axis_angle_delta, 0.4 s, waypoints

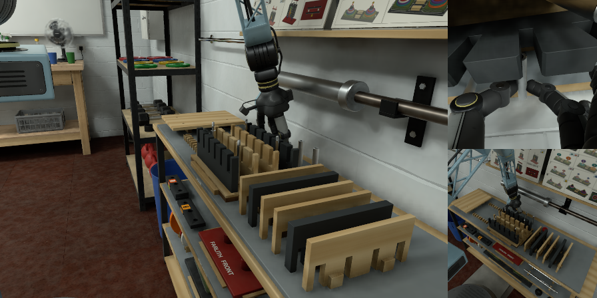R 798 -11 73, 29 -3 -96, 27 96 6, 9, tips 0 -18 175, 30 104 172, 0 14 177, -30 105 171. Camera 180 -798 389, 44 83 -33, 89 -47 1

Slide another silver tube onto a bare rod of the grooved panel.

position: 1.4 8.1 2.5; rotation: -0.57 -0.80 0.20 1.0; gripper: 0.0; thumb: 0.0 1.6 -0.7; index: 0.0 -0.5 0.3; middle: 0.0 -2.6 -1.2; ring: 0.0 -0.7 0.4
